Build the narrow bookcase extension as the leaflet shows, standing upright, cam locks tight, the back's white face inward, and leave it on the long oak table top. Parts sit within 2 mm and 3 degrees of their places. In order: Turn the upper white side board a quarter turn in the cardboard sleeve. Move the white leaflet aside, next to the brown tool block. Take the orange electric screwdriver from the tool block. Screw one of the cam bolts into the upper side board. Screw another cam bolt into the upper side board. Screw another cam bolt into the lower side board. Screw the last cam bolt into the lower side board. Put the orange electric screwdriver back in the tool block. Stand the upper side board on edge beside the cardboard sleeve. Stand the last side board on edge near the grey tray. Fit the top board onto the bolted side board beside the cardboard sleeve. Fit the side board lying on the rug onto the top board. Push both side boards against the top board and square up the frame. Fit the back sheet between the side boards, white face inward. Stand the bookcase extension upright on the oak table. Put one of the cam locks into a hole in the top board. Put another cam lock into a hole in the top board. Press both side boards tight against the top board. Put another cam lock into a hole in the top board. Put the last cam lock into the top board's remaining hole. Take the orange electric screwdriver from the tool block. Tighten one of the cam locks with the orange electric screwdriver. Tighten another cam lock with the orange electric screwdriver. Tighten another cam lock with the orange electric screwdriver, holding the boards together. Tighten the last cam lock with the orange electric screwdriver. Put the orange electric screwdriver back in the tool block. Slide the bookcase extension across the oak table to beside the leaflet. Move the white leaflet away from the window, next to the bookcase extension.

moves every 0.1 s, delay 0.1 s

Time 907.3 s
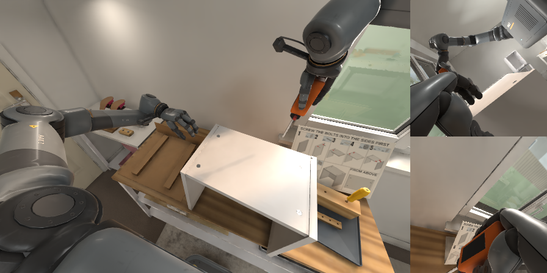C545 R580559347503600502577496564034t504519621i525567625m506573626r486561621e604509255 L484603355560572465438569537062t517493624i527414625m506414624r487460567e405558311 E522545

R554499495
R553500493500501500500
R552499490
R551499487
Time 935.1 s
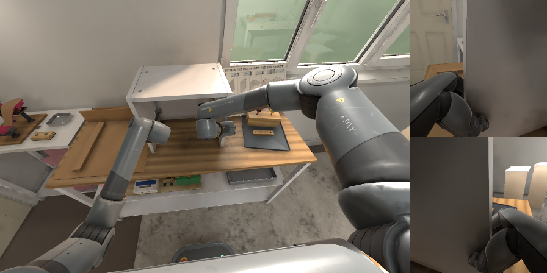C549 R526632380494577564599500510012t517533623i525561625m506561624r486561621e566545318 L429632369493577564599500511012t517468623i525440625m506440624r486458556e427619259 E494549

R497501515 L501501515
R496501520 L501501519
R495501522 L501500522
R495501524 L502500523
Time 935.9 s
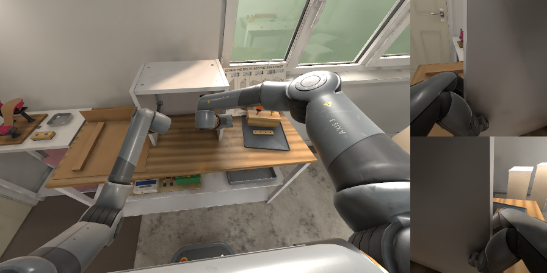C549 R525632393494577564599499510012t517533623i525561625m506561624r486561621e561549319 L428632383493577564599500511012t517468623i525440625m506440624r486458556e432614271 E494549

R494501524 L502500524
R494500523 L502500523
R494501522 L503500522
R494501520 L503500521
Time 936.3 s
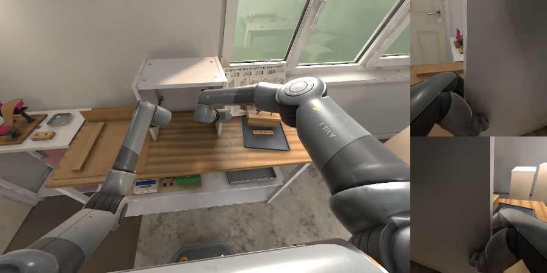C549 R524632403494577564599499510012t517533623i525561625m506561624r486561621e556552319 L427632393493577564599500511012t517468623i525440626m506440624r486458556e434609278 E494549

R494501517 L503500518
R495501515 L504500515
R495501510 L504500510
hold
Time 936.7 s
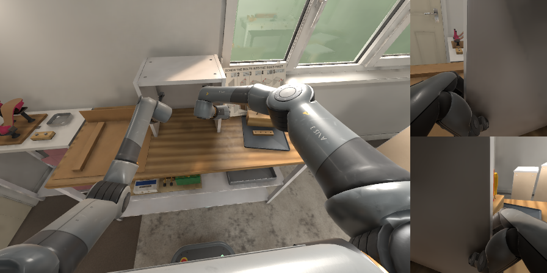C549 R524632409494577564599499510012t517533623i525561625m506561624r486561621e552556319 L426632399493577564599500511012t517468623i525440626m506440624r486458556e436605283 E494549

hold
hold
hold
Rt506528489i499482493m500491496r500495498 Lt506471488i498520492m500514493
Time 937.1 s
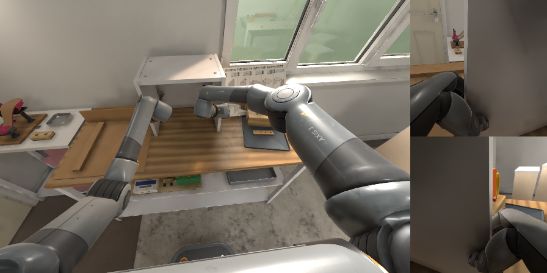C549 R524632410494576564599499510012t517533623i525561625m506561624r486561621e551556318 L426632400493576564599500511012t517468623i525440626m506440624r486458556e436604283 E494549

Rt502512497i499492498m500496499r500498499 Lt502487496i499508497m500506497
Rt500499500i500501500m500501500r500501500 Lt500501500i500499500m500499500
Li500499500
R496501499t500498499i500501499m500501499r500501500 Lt500502500i500499500m500499500
Rt500497499i500501499m500501499r500501500 Lt500503500i500500499m500499499
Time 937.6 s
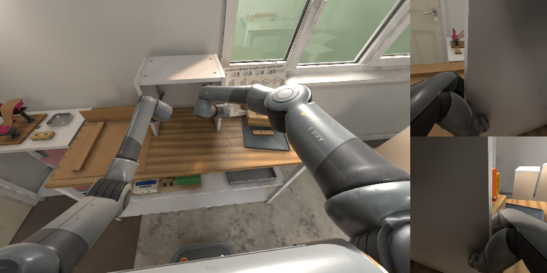C549 R523632410494576564599499510016t517532623i525564625m506564625r486564621e551556318 L427632400494576564599500510016t517469623i525436626m506437625r486458556e436604284 E494549

Rt500495500i500503499m500503499r500503499 Lt500505500i500497499m500498499r500500501
Rt500490501i501508500m500509500r499509499 Lt500509500i501490498m500492499r500501505
Rt500486501i501515500m500516500r499516499 Lt500513500i502484498m500485499r500502507
Rt500484501i502518500m500518500r499515500 Lt500516501i502482499m500480499r500502508
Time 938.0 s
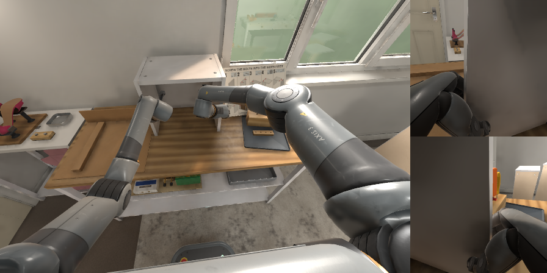C549 R523632410493577564599500511029t517525623i526570625m506570625r485570621e551556318 L427632400494576564599499510028t517475623i526430625m506431624r487458559e437604283 E494549

Ri501511500m500510500r499511500 Lt500512500i501489500m500488500
Ri500504500m500503500r500504500 Li500496500m500496500r500500504
Ri500499500 Lt500502500
Li500501500
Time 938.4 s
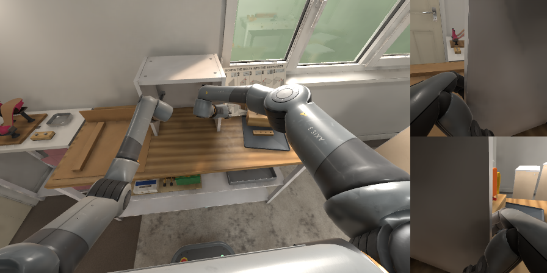C549 R523632410493576564599500511055t517512624i527584625m506583625r484583621e551556318 L428632400494576564599499510056t517489623i527417624m506417624r487460566e437604283 E494549

hold
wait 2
R501498494 L501498494
R502494487 L501494486e493508491
R502490481 L502490480e491510488
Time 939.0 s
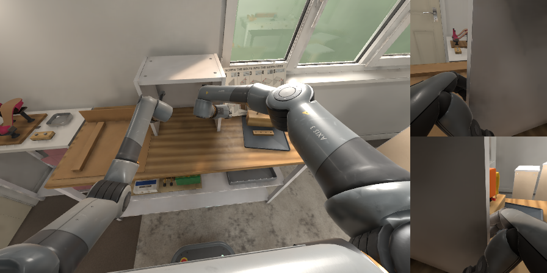C549 R523631408493576564599500511055t517511624i527583625m506583625r484583621e552555318 L428631398494576564599499510055t517489624i527417624m506417624r487459567e436605282 E494549

R502489478t500499500r500501500 L502488478t500501500m500499501
R504488477500499501500 L503489476
R508489476501499502500t500498500i500502500m500502500r500502500 L506490474501501499500t500502500i500498500m500498500
R516489474503496504500t500495500i500505500m500505500r500505500 L514492470502502498500t500504500i500496501m500497500
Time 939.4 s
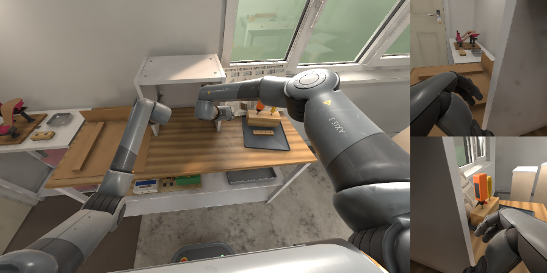C549 R524626399492576564599501512056t517510624i527583625m506583625r484583621e560548319 L429626388494576565600499510056t517490624i527417624m506416625r487459567e433610276 E494549

R524490471505492506500t500498500i500502500m500502500r500502500 L522494465504503497500t500502500i500498501m500499500
R530491469506490508500t500494500i501506500m500506500r499506500 L527496463506504496500t500506500i501494500m500494500e497517469
R532492468507489509500t500498500i500502500m500502500r500502500 L529496462506505495500t500502500i500498500m500498500
R532493469507489509500t500492500i501507500m500508500r499507500 L529497463506505495500t500507500i501493500m500493500
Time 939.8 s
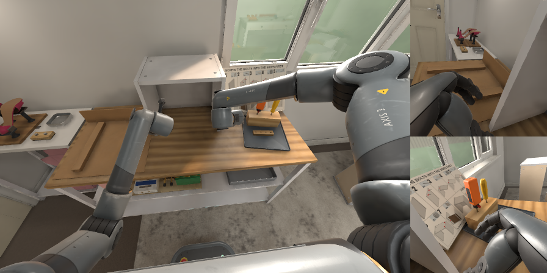C549 R534621386477569569597509524065t517506624i527588625m506588625r484588621e578538314 L439622373502571570600494504065t517494624i527412625m506412625r487459567e432618264 E494549

R530493470507489509500t500497500i500502500m500502500r500502500 L528498464506504495500t500502500i500498500m500498500
R528494472506490509500t500493500i501507500m500507500r499507500 L528498464506504495500t500507500i501494500m500493500
R525495475505491508500i500503500m500503500r500503500 L529497464506505495500t500503500i500498500m500497500
R519496481504493506500t500492500i501508500m500508500r499508500 L529497464506505496500t500508500i501493500m500492500e498506472
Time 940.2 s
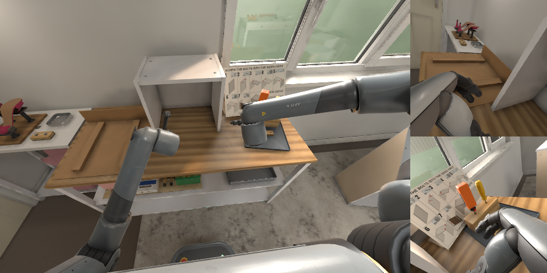C549 R547617374457557570590519540077t517500624i528594625m506594625r483594621e600532300 L451620357512564576599486497076t517499624i528407625m506407625r487459567e433624249 E494549

R513497486503495504500t500490498i501507500m500511500r499508500 L528498465506504496500t500504500i500497500m500497500e497505473
R506499493502497502500m500509500 L525498468506504495500t500507500i501493500m500493500
Ri500505499r499506500 L523498472505504496500t500503500i500497500m500497500
L519499478504503497500t500506499i501494499m500493500
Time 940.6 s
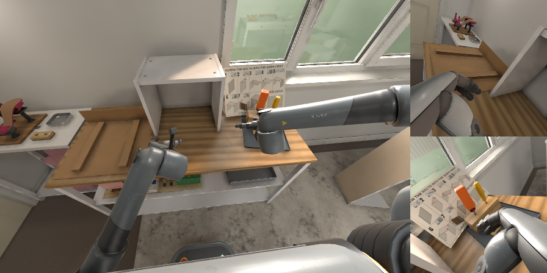C549 R551615369449552569586522547096t517490623i529602625m506604625r482602621e610531290 L464618343521556580597481489090t516506624i528400625m506401625r487459567e432626236 E494549

Rr500502500 L514500484502502498500
L507501491501501499500
hold
hold
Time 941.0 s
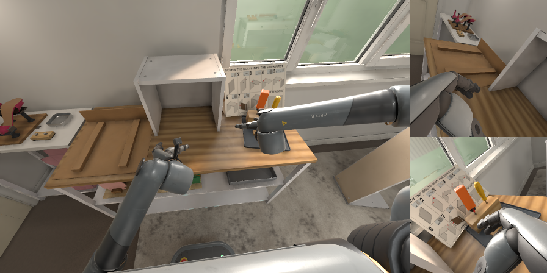C549 R551615369449552569586522547096t517489622i529604624m506605625r482605621e610531290 L469617337524553582597479486096t516511623i529396624m506395625r487459567e432626230 E494549

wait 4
Lr500500501
Lt501501500i500499500r500502512
Lt501502500m500498500r500490538
Li500498499r498462552
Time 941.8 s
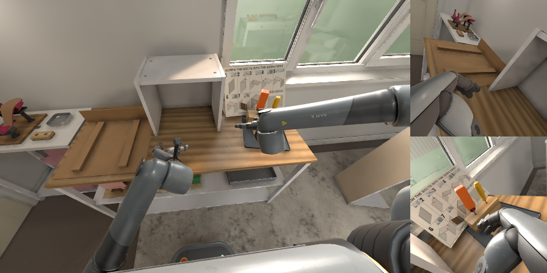C549 R551615369449552569586522547096t517489622i529604624m506605625r482605621e610531290 L469617337524553582597479486096t516511622i529396624m506395625r487460569e432626230 E494549

Lr495436541
Lr495442518
Lr497471502
Lr499488498
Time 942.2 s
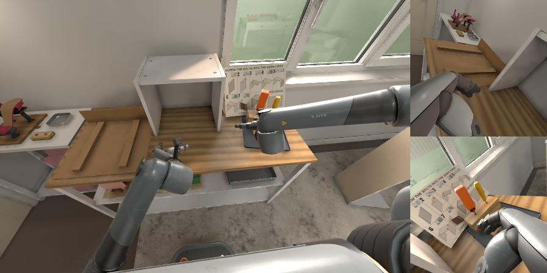C549 R551615369449552569586522547096t517489622i529604624m506605625r482605621e610531290 L469617337524553582597479486096t517513622i529397625m506393625r483406623e432626230 E494549

Lr500495499
hold
hold
hold
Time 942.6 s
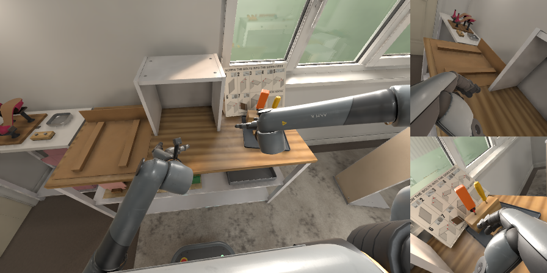C549 R551615369449552569586522547096t517489622i529604624m506605625r482605621e610531290 L469617337524553582597479486096t517513622i529397625m506393625r482393621e432626230 E494549

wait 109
B500500499
B500500493
B499500484
B498500473
R502501499 B497500463
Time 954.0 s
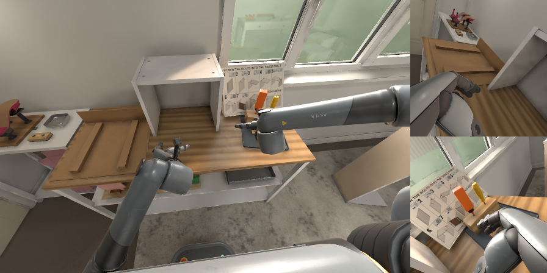C549 R551615369450552569586522547096t517489622i529604624m506605625r482605621e610531290 L469617337524553582597479486096t517513622i529397625m506393625r482393621e432626230 E494549

L502500500 B496500455
B496500447
R501501499 B495500441
L500502500500501500500 B495500435
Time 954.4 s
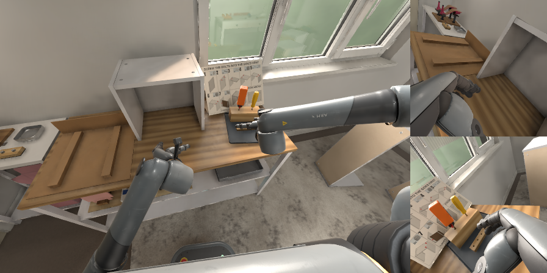C549 R552615369450552569586522547096t517489622i529604624m506605625r482605621e610531290 L469617337524553582597479486096t517513622i529397625m506393625r482393621e432626230 E494549

B494500430
B494500425
B493500421
R501501499 B493501419
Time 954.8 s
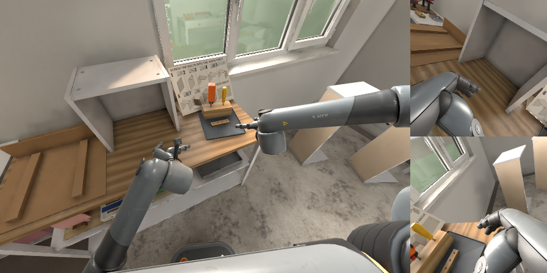C549 R552615368449552569586522547096t517489622i529604624m506605625r482605621e610531289 L469617337525553581597479485096t517513622i529397625m506393625r482393621e432626230 E494549

L501500500 B493501417
B493501418
B493501420
R499501500 B494501423
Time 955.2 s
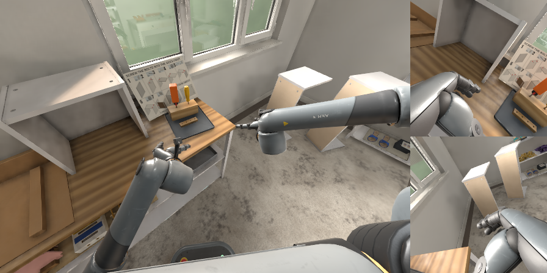C549 R552615368449552569586522547096t517489622i529604624m506605625r482605621e610531289 L469617337525553581597479485096t517513622i529397625m506393625r482393621e432626230 E494549

L499501499 B494501426
B494501431
B495500438
R499501500 B496500445
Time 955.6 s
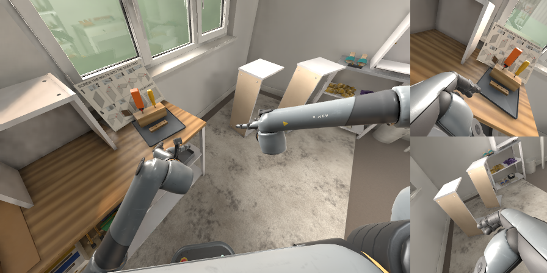C549 R552615368449552569586522547096t517489622i529604624m506605625r482605621e610531289 L469617337524553581597479485096t517513622i529397625m506393625r482393621e432626230 E494549

L499502500 B496500452
B496500459
R499501500 L499501500 B497500468
B498500477
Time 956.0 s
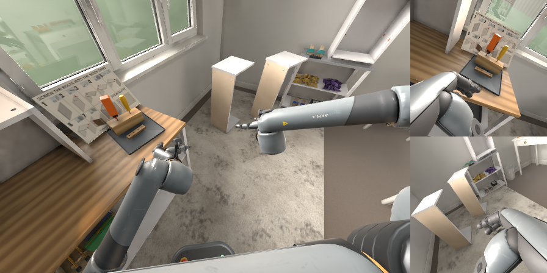C549 R552615368449552569586522547096t517489622i529604624m506605625r482605621e610531289 L469617337524553581597479485096t517513622i529397625m506393625r482393621e432626230 E494549

L499501500 B499500487
R498501501 L498502500 B501500495
B507500499
B516500499
